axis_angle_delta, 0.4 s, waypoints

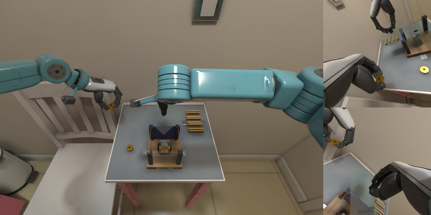R 503 -7 171, 1 0 -100, 100 2 1, 14, tips 15 31 124, 24 60 125, 6 61 125. L 549 193 143, 0 0 -100, -58 82 0, 20, tips 14 -28 125, 24 -62 125, 7 -63 125. Base. Head 0 48. Camera 164 0 555, 67 0 -74, 0 -100 0

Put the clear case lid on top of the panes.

right position: -6.4 -0.1 0.6; rotation: -0.01 0.01 1.00 35.9; gripper: 0.1; thumb: 0.1 1.0 -0.3; index: -0.1 -0.5 -0.2; middle: 0.0 -0.5 -0.2
left position: 0.0 0.0 0.0; gripper: 0.5; thumb: 0.1 -0.9 -0.2; index: -0.1 0.4 -0.1; middle: -0.1 0.5 -0.2
head: 0.1 0.0
